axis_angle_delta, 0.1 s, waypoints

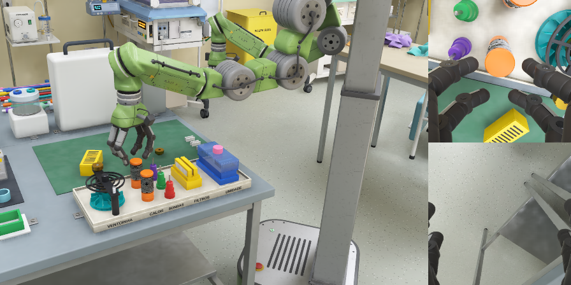R 443 -194 68, 0 0 -100, 1 100 0, 126, tips 18 -74 147, 18 74 147, -18 74 147, -18 -74 147. L 427 556 104, 0 2 -100, 43 90 2, 43, tips 19 30 146, 18 -30 147, -18 -18 144, -18 18 144. Base. Camera -113 1493 650, 28 -86 -43, -94 -33 3

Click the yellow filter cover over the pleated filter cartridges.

right position: 0.0 0.0 0.0; rotation: 0.07 -0.41 0.91 0.5
left position: 2.2 -0.7 2.0; rotation: -0.02 0.00 -1.00 5.5; gripper: 5.7; thumb: 0.0 0.7 0.0; index: 0.0 -0.7 0.0; middle: 0.0 -1.7 0.2; ring: 0.0 1.7 0.2
base: 0.0 0.0 0.0
